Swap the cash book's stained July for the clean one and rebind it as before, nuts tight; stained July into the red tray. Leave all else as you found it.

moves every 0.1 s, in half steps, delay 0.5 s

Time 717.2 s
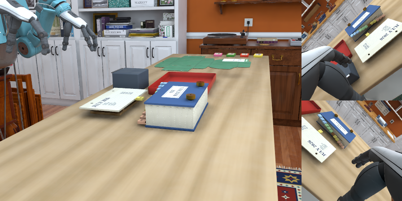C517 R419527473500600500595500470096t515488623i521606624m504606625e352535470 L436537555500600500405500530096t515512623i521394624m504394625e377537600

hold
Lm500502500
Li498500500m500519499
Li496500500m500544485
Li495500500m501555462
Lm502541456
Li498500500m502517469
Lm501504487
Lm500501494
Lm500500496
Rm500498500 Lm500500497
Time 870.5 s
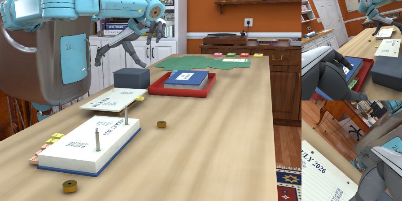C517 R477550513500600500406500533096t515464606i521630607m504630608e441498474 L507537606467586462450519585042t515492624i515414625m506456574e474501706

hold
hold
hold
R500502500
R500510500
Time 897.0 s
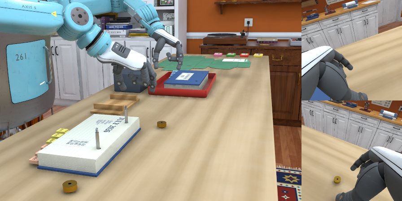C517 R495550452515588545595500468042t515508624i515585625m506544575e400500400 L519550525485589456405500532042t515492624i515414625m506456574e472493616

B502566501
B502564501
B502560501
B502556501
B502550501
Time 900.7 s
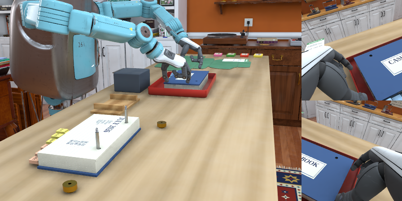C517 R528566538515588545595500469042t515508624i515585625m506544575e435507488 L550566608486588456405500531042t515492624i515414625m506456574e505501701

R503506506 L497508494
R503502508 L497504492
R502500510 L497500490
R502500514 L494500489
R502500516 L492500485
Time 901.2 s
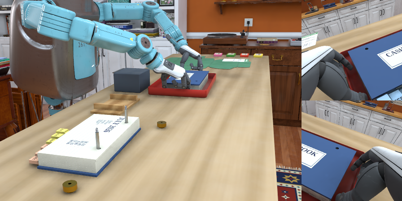C517 R527575538514588545595500469042t515508624i515585625m506544575e436511488 L550574606486588456405500531042t515492624i515414625m506456574e506506698

R501500518 L489500481
R501500522i501501501 L487502480t503500501
R502500524t504500500 L487502478t504500501
R504502524 L487504478t507501501
R504502524t507499501i504500501 L487502478t509501501i503501501
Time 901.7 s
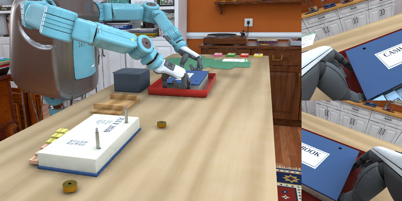C517 R528575540515588544595500469042t514508624i515585625m506544575e438512489 L549575604486589456405500530042t512492624i515414625m506456574e507507696

R504500524t509499501i505500501 L487500478t510501501
R504496524t510499501 L487496478t512501501
R504488524t511499501i506500501 L487488478i504502501
R504476524t512498501 L488478477t509502501m500500499
R504464524t510499500i505500500 L488466477t507502500i503502500
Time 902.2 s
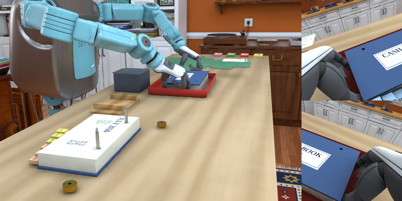C517 R528575541515589543594500467041t510508624i512586625m506544575e438512489 L549575603487589457404500528042t508491624i512413625m506456574e507508695

R502460524t506499500i503500500m500500499 L487460478494506501500m500500498
R504464524m500500498 L487464478
R504474524t506500500i503498500 L487474480e503482491
R504482524 Lt507500501i503503501e503488491
hold
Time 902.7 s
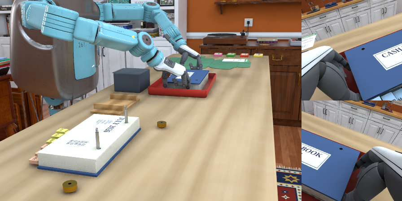C517 R528573540514589543594501467041t510509624i512586625m506544575e438511489 L549573603487590457404500528041t508491624i512413625m506456574e507507696

Rt506499501
hold
L489490479
R502486524 L489486479
R502480524 L489480479
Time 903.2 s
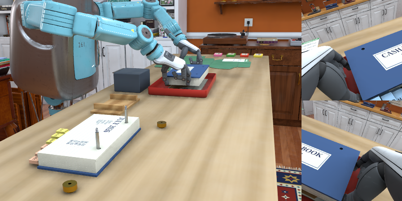C517 R528568541514589543594501466041t509510624i512587625m506544573e438509489 L548568603487589457404500528041t508490624i512412625m506456572e507503696

R503470522e507484503 L487472480
R503464522e504480501 L487464480
R504458524e502480502 L489458479
R502456524e502482502 L489454479
R500454524e502480502 L485454480
R498456525 L481456483
R488458530 L472458488
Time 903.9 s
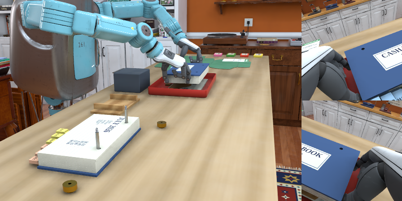C517 R528565540515589543594501466041t509510624i512587624m506544573e437507489 L549565603487589457404500528041t508490624i512412625m506456572e507501696

R473464536 L457464494
R456474543 L441474501
R445482549505492495500 L430484505e484490529
R441488549 L426488507e484494527
R445488549 L428488505496506501500
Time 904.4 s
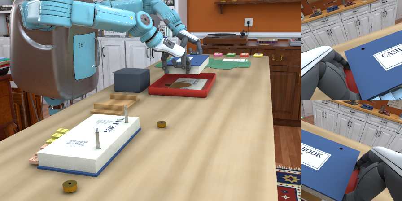C517 R528556541515589543594501466041t508510624i512587624m506544573e436502488 L548556603487589457404500528041t508490624i512412625m506456572e506496698

R458492543 L441492501
R473490536504490497500 L457492494
R486492530
L481494483
hold
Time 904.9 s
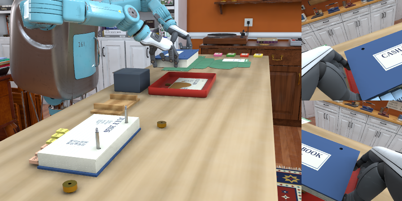C517 R516551546516589543594500466041t508510624i512587624m506544573e430501485 L536551608488589457404500527041t507490624i512412625m506456572e501494706

hold
hold
B500496500
B500490500
B500483500
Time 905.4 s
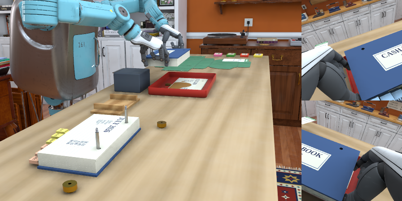C517 R509551549515589543594500466040t508510624i512588624m506544573e427501484 L529551611488590457404500526041t507490624i512412625m506456572e499495710

R499494520 B499476500
B499470500
B499464500
B499458500
B499452500
B499447500
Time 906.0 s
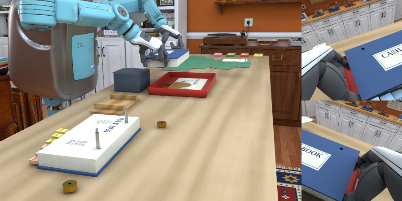C517 R508551545515589543594500466040t508510624i512588624m506544573e426501480 L528551608488589457404500526041t507490624i512412625m506456572e498495706

B499443500
B499440500
B499437500
B499434500
B499431500
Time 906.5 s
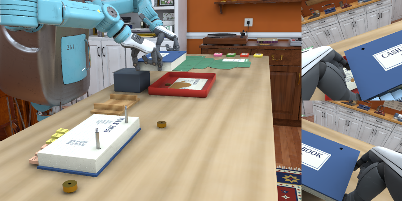C517 R502551528515589543594500466040t508510624i512588624m506544573e419501460 L522551590488589457404500526041t507490624i512412625m506456572e491495686

B499430501
B498430501
B498430500
B499430500
B499432500
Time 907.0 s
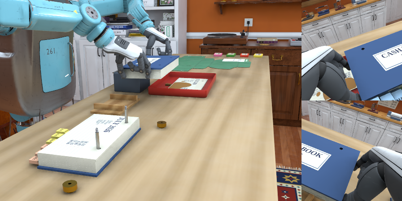C517 R490551492515589543594500466040t508510624i512588624m506544573e408501427 L510551555488590457404500526041t507490624i512412625m506456572e480495653

B499434500
B498437500
B498440500
B499444500
B499448500
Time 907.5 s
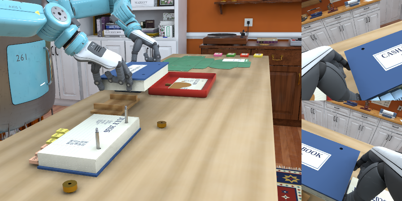C517 R477551455515589543594500466040t508510624i512588624m506544573e396501390 L497550517488590457404500526041t507490624i512412625m506456572e467495616

B499453500
B499459500
B500465500
B500471500
B500477500
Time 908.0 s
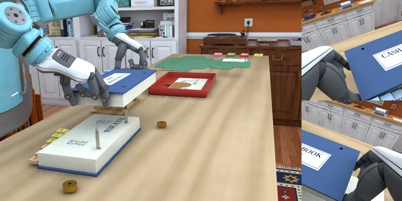C517 R466551422515589543594500466040t508510624i512588624m506544573e385501357 L486550484488590457404500526041t507490624i512412625m506456572e456495583

B499483500
B499490500
hold
hold
hold
